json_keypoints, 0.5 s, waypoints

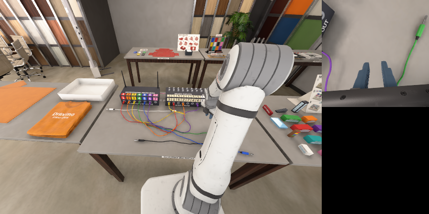R 470 -262 935, 11 -28 -95, -92 -38 0, 24. Base. Camera 6 139 1490, 73 -10 -68, -13 -99 0
{"arm": {"points": [456.5, -228.5, 1049.9, 490.4, -253.2, 935.3, 450.2, -269.9, 935.3]}, "base": [0.0, 0.0, 0.000]}

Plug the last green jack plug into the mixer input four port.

{"arm": {"points": [384.7, -333.9, 1042.7, 403.1, -376.4, 929.9, 359.7, -373.2, 930.0]}, "base": [0.2, 0.0, 0.000]}
